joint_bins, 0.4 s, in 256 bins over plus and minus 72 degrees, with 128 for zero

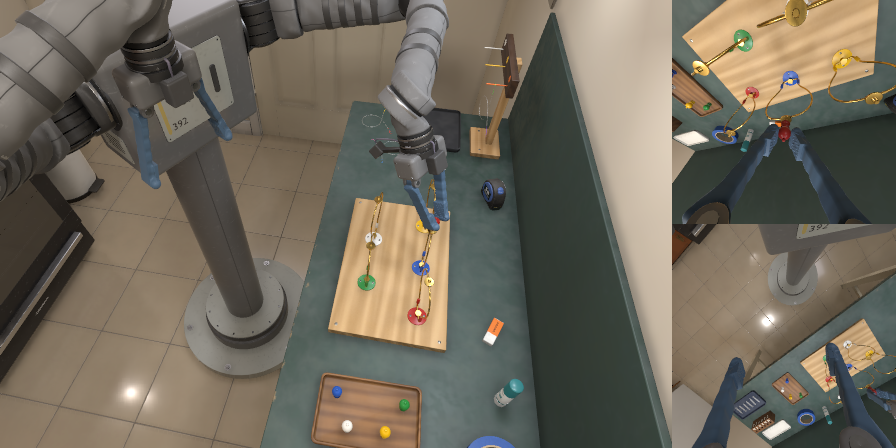R joints 117 41 -69 124 -102 137 -139, 306 -148 411, 0 0 -100, 0 100 0, 124. L joints 102 41 -101 107 -131 85 -137, 612 156 205, 46 -4 -89, 6 100 -2, 18. Camera 795 -373 863, -39 47 -79, 76 64 0

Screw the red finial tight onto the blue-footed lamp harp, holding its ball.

128 128 128 128 128 128 128 255 129 117 127 102 150 145 113 60
